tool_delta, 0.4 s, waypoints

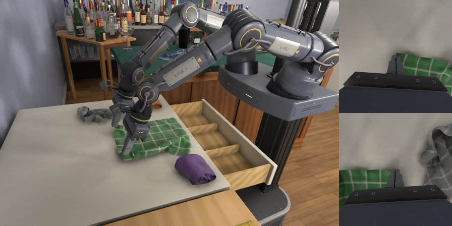R -199 479 748, -34 93 -15, -41 0 91, 2. L -126 478 583, -34 93 -15, -41 0 91, 2. Base. Camera 1301, 2 49 87, 100 -4 0

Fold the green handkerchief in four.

R505500528500500500501 L505500528500500500498 B501500500
